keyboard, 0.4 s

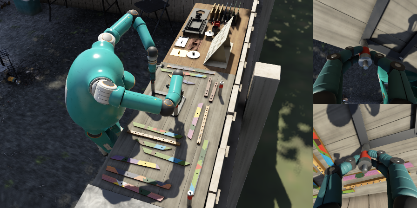R 99 1303 1374, -2 100 -2, 56 3 83, 14, tips 0 -17 145, 12 14 145, -12 15 146. L -56 1301 1627, -1 100 -4, 1 -4 -100, 14, tips 0 18 145, 12 -12 145, -12 -15 146. Base. Camera 2134, -2 69 73, 100 2 0

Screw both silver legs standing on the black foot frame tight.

R> k1 e46 l1 x14 L> a1 k1 e46 l2 x14 index 0 -1 1 middle 0 -1 0
